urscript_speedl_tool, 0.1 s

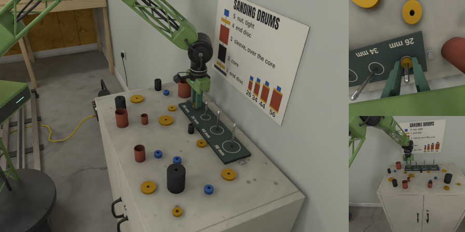R 93 640 951, 0 100 0, -39 0 92, 25. Base. Camera 656, 1 59 81, 100 -1 0

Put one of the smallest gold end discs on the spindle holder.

speedl(in_tool([0.004, 0.001, 0.007, 0.00, 0.00, 0.00]), a=5)
rq_move(157)
set_base([0.000, 0.000, 0.00])
